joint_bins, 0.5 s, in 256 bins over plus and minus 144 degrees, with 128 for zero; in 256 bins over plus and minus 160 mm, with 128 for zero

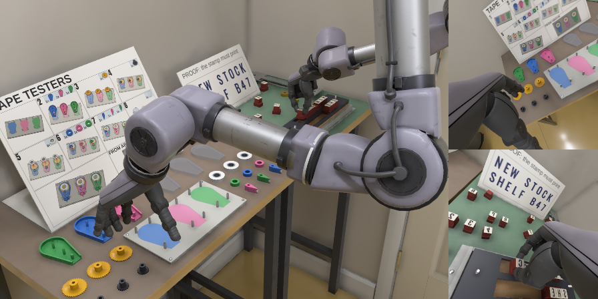R joints -34 10 102 -19 -47 55, 238 -377 68, -9 4 -99, 79 -60 -10, 4, tips 14 32 124, 21 58 125, 5 45 63, -12 43 55, -28 40 50. L joints -20 22 118 23 -70 -2, 338 334 167, -19 1 -98, -96 21 19, 96, tips 15 12 123, 26 -105 124, 5 -106 125, -16 -106 122, -40 -102 103. Torso joints 683. Base. Camera -23 907 708, 31 -80 -51, -94 -35 -2

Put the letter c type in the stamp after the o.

126 127 123 116 138 140 0 129 129 127 128 128 128 128 128 128 128 128 128 128 128 128 128 128 128 128 128 128 255 128 128 128 128 128 128 128 128 128 128 128 128 128 128 128 128 128 128 128
